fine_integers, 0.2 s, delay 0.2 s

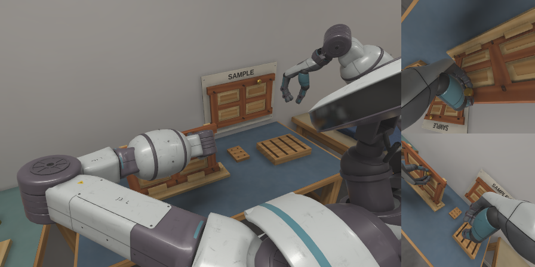R 625 -283 1236, 0 -1 -100, 95 31 -1, 20, tips 21 38 154, 34 78 155, 9 78 155. L 780 121 1078, 100 -1 2, -1 40 92, 22, tips 21 -37 153, 34 -79 155, 9 -80 154. Base. Camera -65 369 1610, 82 -28 -50, -37 -93 -9
62509,-28282,123600,-18501,-25388,122,2002,2142,3774,15376,3385,7817,15477,901,7817,15450,77984,12106,107763,8996,13580,9030,2238,2079,-3681,15295,3383,-7925,15459,926,-7993,15420,0,0,0

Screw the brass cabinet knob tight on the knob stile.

62564,-28344,123572,-18494,-25382,96,2014,2156,3794,15373,3381,7803,15478,898,7790,15447,78109,11868,107775,13573,10983,13689,746,2144,-5073,14921,3258,-7274,15283,922,-7444,15225,1,-4,0
